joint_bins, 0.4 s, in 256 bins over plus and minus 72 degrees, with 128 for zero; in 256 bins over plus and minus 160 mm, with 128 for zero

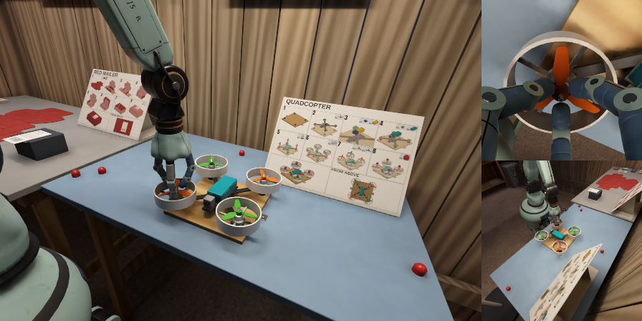R joints 17 6 139 8 24 65, 277 -93 84, 3 -1 -100, 2 -100 1, 17, tips 0 -16 146, 14 8 146, -15 8 146. Torso joints 218. Base. Camera -109 -419 406, 83 33 -45, 40 -92 7

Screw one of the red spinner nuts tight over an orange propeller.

117 118 127 122 138 133 64 128 122 128 133 131 128 124 131 128 128 128 128 128
